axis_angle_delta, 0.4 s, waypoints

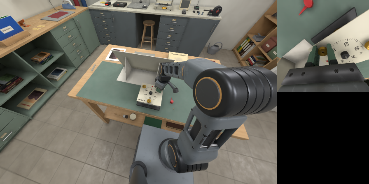R 421 130 99, 0 0 -100, -89 45 0, 25. Camera 9 184 630, 55 14 -83, 25 -97 0

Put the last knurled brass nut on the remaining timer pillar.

position: 0.1 -0.1 -0.1; rotation: -0.04 -0.38 -0.92 1.0; gripper: 3.5
